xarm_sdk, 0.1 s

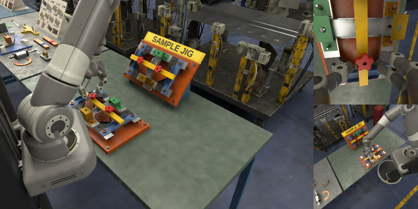R 255 436 127, -21 2 -98, -95 -25 19, 49, tips 0 -38 176, 30 36 178, 0 35 178, -30 125 157. Base. Camera 105 -615 812, 35 72 -60, 90 -43 1
arm.set_servo_cartesian([254.6, 436.0, 126.8, 168.8, 4.1, -76.0])
arm.set_gripper_position(275)
arm.move_thumb(0.0, -37.9, 175.9)
arm.move_index(30.3, 35.6, 178.1)
arm.move_middle(0.0, 34.7, 178.4)
arm.move_ring(-30.3, 124.6, 157.0)
base.move(0.0, 0.0, 0.0)

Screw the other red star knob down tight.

arm.set_servo_cartesian([254.7, 436.2, 123.6, 168.8, 4.1, -77.0])
arm.move_thumb(0.0, -37.4, 175.8)
arm.move_index(30.3, 35.8, 178.1)
arm.move_middle(0.0, 35.0, 178.5)
arm.move_ring(-30.3, 124.7, 156.9)
base.move(0.0, 0.1, 0.0)
